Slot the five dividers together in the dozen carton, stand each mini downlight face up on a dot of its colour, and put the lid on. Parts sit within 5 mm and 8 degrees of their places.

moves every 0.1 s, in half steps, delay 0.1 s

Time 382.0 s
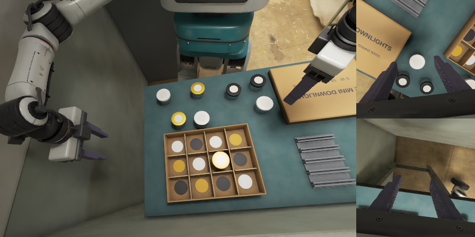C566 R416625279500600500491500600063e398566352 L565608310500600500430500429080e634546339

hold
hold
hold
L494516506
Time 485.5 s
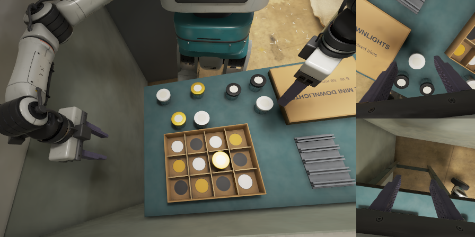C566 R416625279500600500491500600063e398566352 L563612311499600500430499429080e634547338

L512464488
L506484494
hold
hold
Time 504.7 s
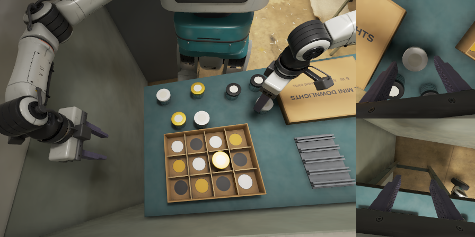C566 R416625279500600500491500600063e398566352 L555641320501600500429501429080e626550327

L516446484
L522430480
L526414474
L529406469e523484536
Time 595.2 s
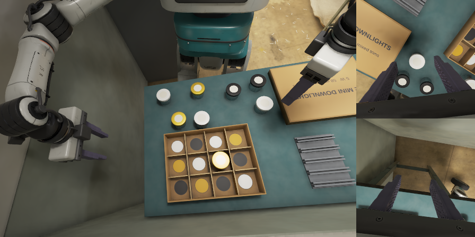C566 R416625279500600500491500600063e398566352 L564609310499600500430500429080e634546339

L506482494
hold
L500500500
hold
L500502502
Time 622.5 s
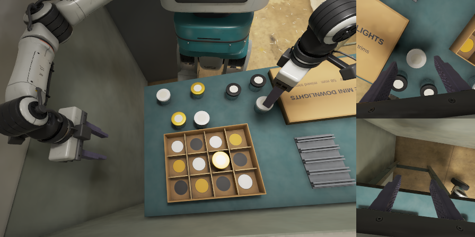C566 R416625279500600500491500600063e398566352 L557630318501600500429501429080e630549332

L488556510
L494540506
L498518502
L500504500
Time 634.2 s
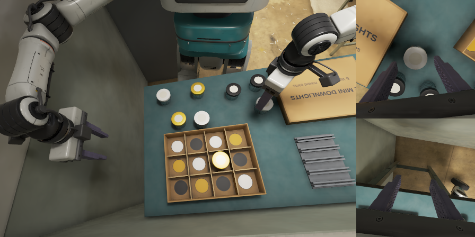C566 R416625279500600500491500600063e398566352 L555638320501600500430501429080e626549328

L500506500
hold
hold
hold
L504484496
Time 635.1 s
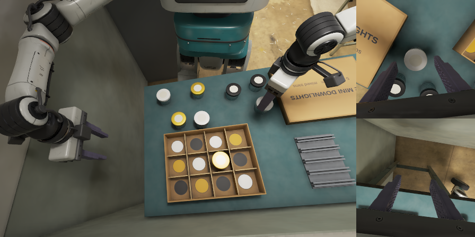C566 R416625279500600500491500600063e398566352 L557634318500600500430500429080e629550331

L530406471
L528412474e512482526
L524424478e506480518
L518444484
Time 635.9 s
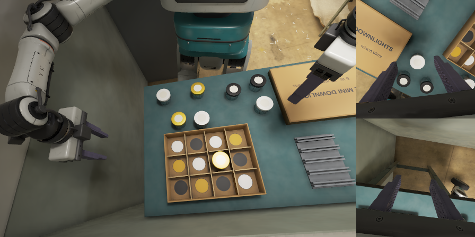C566 R416625279500600500491500600063e398566352 L566606309500600500430500429080e634546339

hold
L494516504
L486534512
L480554520500502500500
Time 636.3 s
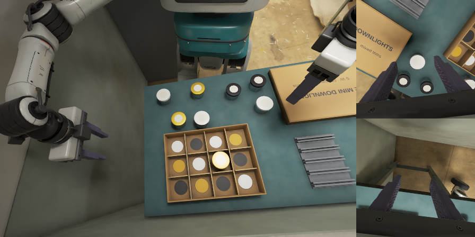C566 R416625279500600500491500600063e398566352 L565608310500600500430500429080e634546339

L472570526
L469584531e484506474
L469592531e477506468
L472586526e477514466
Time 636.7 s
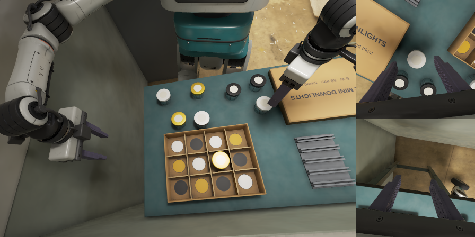C566 R416625279500600500491500600063e398566352 L559624316501600500429500429080e631547334

L480574520e479516470
L490556512
L494538506
L498520500
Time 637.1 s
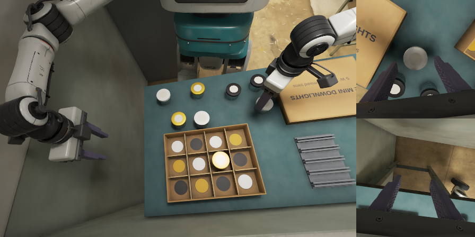C566 R416625279500600500491500600063e398566352 L555639320501600500429500429080e627550328

hold
hold
hold
L504484496
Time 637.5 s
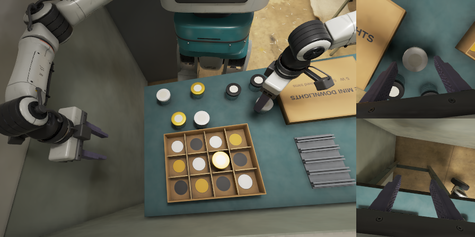C566 R416625279500600500491500600063e398566352 L555641320500600500429500429080e626551327

L510466490
L516446484
L522430480
L526414474
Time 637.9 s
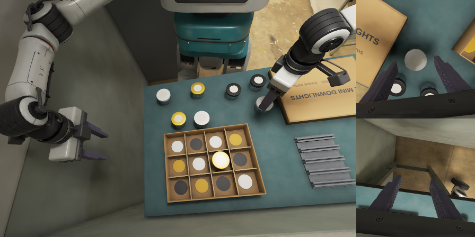C566 R416625279500600500491500600063e398566352 L558632317500600500429500429080e629550331

L530406471e519480534
L528412474
L524424478
L518446482
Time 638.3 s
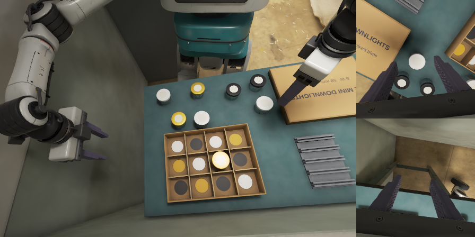C566 R416625279500600500491500600063e398566351 L563613311500600500429500429080e634547338

L512464488
L504482494
hold
hold
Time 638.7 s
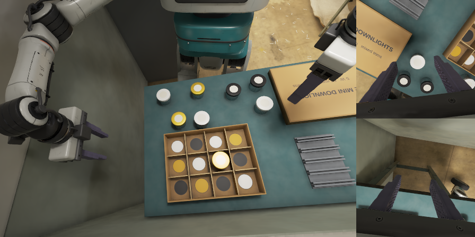C566 R416625279500600500491500600063e398566351 L565606309500600500429500429080e634546339

hold
hold
L496514506
L488532512
L480554520
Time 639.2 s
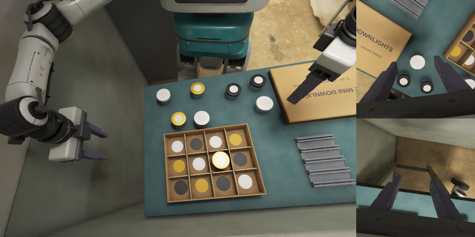C566 R416625279500600500491500600063e398566352 L565607310500600500429500429080e634546339

L472570526e492502484
L469584531
L469590533
L474586528
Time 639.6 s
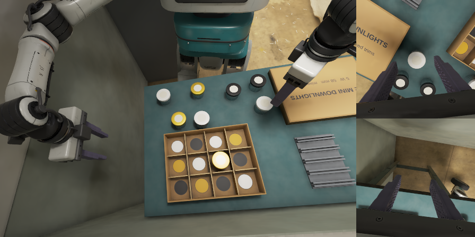C566 R416625279500600500491500600063e398566351 L560622315501600500429500429080e631547335

L480574520500498502500
L488556510e486510480
L494538504
L498520500
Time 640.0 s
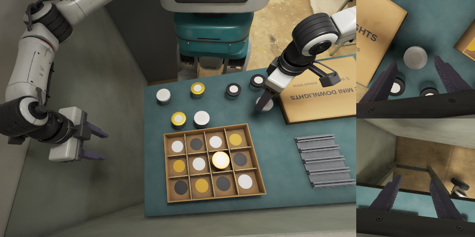C566 R416625279500600500491500600063e398566351 L555638320500600500430500429080e627550328

L500506500
hold
hold
hold
L504484496
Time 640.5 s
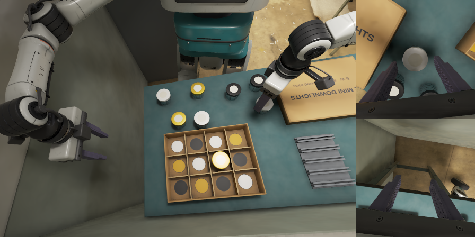C566 R416625279500600500491500600063e398566352 L555641320500600500430500429080e626551327

L510468490
L518448484
L522430480
L526414474
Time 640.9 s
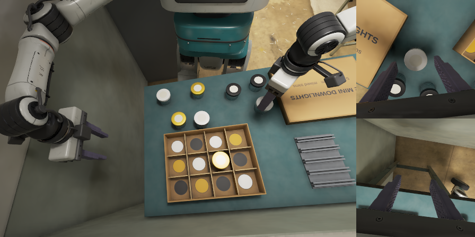C566 R416625279500600500491500600063e398566352 L557634318500600500430500429080e629550331

L529406469e517482532
L528412474e512482526
L524424478e504484516
L518444484
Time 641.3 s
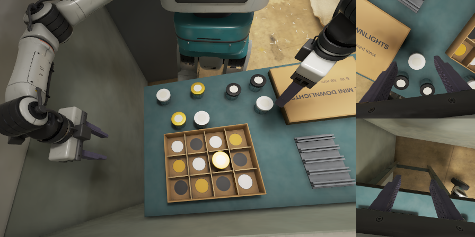C566 R416625279500600500491500600063e398566352 L563615312499600500430499429080e634547338

L512464488
L506482494
hold
hold
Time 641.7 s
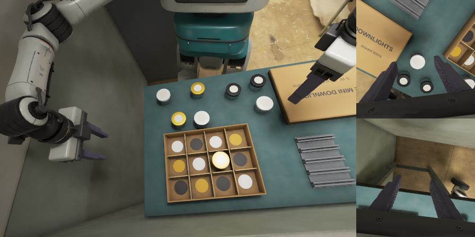C566 R416625279500600500491500600063e398566352 L566606309500600500430500429080e634545340

hold
L494516506
L486534512
L480554520
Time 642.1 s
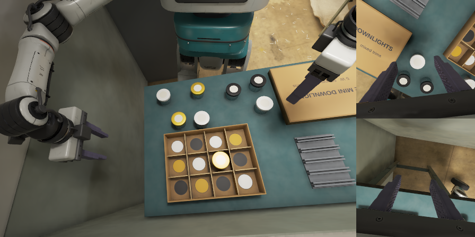C566 R416625279500600500491500600063e398566352 L565608310500600500430500429080e634546339

L472570526
L469586531e484504474
L469592533
L474586526
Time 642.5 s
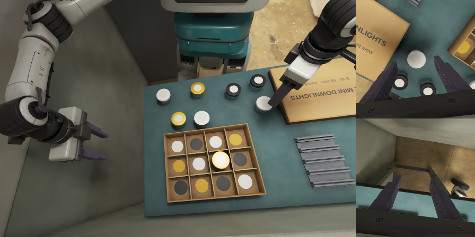C566 R416625279500600500491500600063e398566352 L559625316501600500430500429080e631547335

L480574520
L488556510
L494538506
L498520502
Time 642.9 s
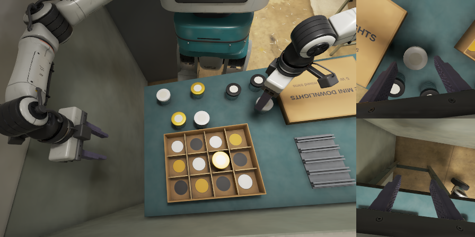C566 R416625279500600500491500600063e398566351 L555639320500600500430500429080e627550328

L500506500
hold
hold
hold
L504484496
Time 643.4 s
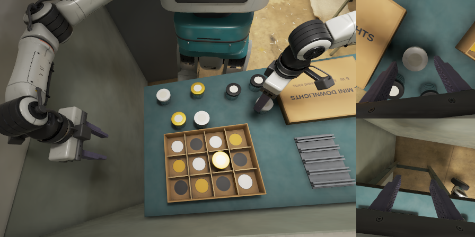C566 R416625279500600500491500600063e398566352 L555641320500600500430500429080e626551327

L510466490
L518446484e516482528
L522430480
L526414474
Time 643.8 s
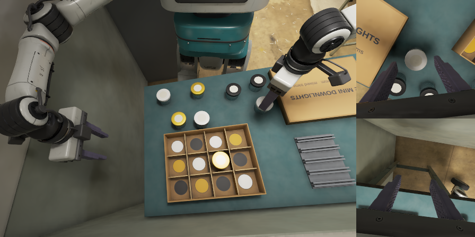C566 R416625279500600500491500600063e398566352 L558632317500600500430500429080e629549331

L529406469
L528412474
L524426478
L518446484e500484510
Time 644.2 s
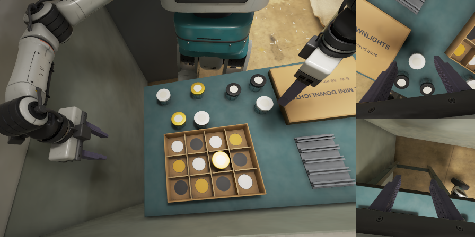C566 R416625279500600500491500600063e398566352 L563613312499600500430499429080e634547338

L512464488
L506482494
hold
L500500500
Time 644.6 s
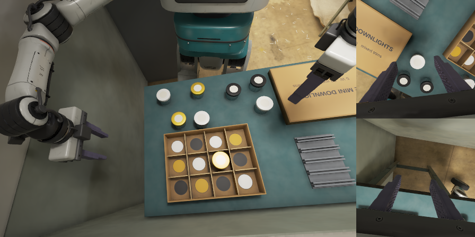C566 R416625279500600500491500600063e398566352 L566606309500600500430500429080e634545340

hold
L498504500
L494516506
L488532512
L480552520
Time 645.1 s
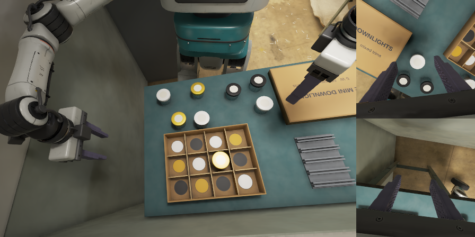C566 R416625279500600500491500600063e398566352 L565608310500600500430500429080e634545339

L472570526
L469584531e482508472
L469592531e479506468
L474586526
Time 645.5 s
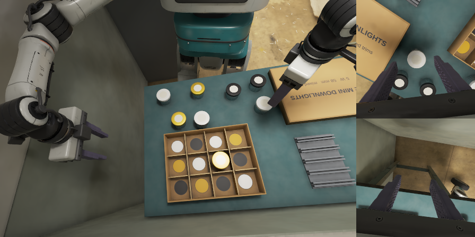C566 R416625279500600500491500600063e398566351 L559624316501600500430500429080e631547335

L480574520
L488556512
L494538506
L498520502
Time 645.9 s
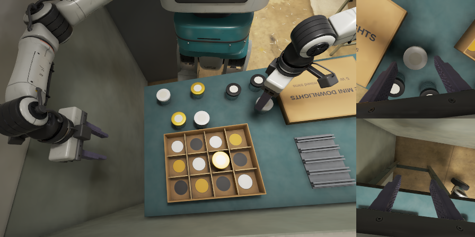C566 R416625279500600500491500600063e398566351 L555639320500600500430500429080e627550328

L500506500500502500500
hold
L500498498
L500496498
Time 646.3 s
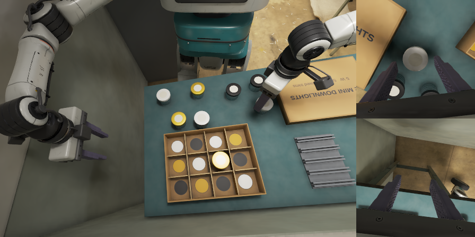C566 R416625279500600500491500600063e398566352 L555641320500600500429500429080e626551327

L504484496
L510468490
L518448484e520486528
L522430478e523482534
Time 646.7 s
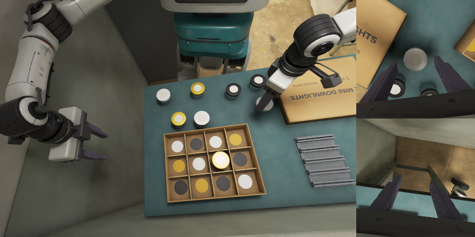C566 R416625279500600500491500600063e398566352 L556636318500600500429500429080e628550329

L526414474e527484538
L530406471e521486534
L528412474
L524426478
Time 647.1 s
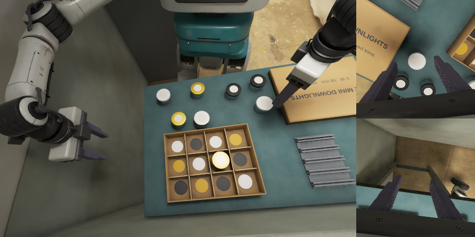C566 R416625279500600500491500600063e398566352 L562617313500600500429500429080e633547337

L516446482
L512464488
L506482494
L502494498
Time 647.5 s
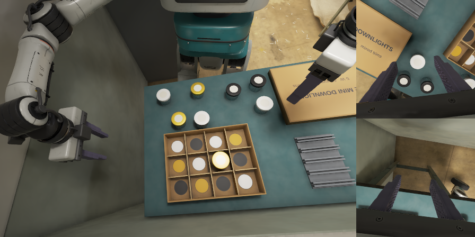C566 R416625279500600500491500600063e398566352 L565606309500600500429500429080e634545339

hold
hold
L494516506
L488534512
L480554520
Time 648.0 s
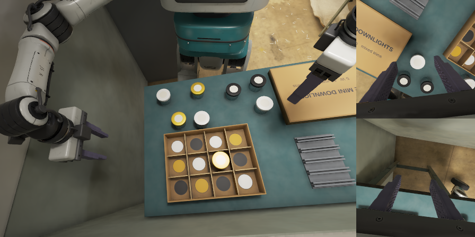C566 R416625279500600500491500600063e398566352 L565607310500600500429500429080e634545339

L472570526e490504482
L469584531e484506474
L469592533e479508468
L474586526e477514466
